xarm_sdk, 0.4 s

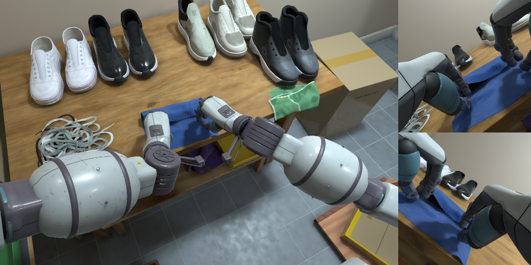R 625 -28 794, 47 10 -88, 86 16 48, 4, tips 22 45 153, 30 70 154, 6 71 154. L 642 116 792, 45 -8 -89, -87 18 -45, 4, tips 21 -45 154, 30 -70 154, 6 -70 155. Base. Camera 169 220 1495, 50 -25 -83, -43 -90 1
right.set_servo_cartesian([624.6, -27.7, 793.6, 151.6, -0.3, 101.0])
right.set_gripper_position(32)
right.move_thumb(21.9, 45.4, 153.1)
right.move_index(29.6, 70.0, 154.3)
right.move_middle(5.7, 70.6, 154.4)
left.set_servo_cartesian([642.1, 115.6, 792.2, -153.0, 0.3, -101.2])
left.set_gripper_position(30)
left.move_thumb(21.1, -45.3, 153.6)
left.move_index(30.0, -69.8, 154.4)
left.move_middle(5.8, -70.0, 154.6)
base.move(0.0, 0.0, 0.0)

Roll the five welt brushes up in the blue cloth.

right.set_servo_cartesian([624.6, -27.6, 785.5, 151.6, -0.3, 101.0])
right.move_thumb(21.7, 45.6, 153.0)
right.move_index(29.6, 70.4, 154.4)
right.move_middle(5.5, 70.7, 155.1)
left.set_servo_cartesian([641.2, 116.0, 784.0, -152.9, 0.2, -101.2])
left.move_thumb(20.8, -45.1, 153.4)
left.move_index(30.0, -70.0, 154.5)
base.move(0.1, 0.0, 0.0)
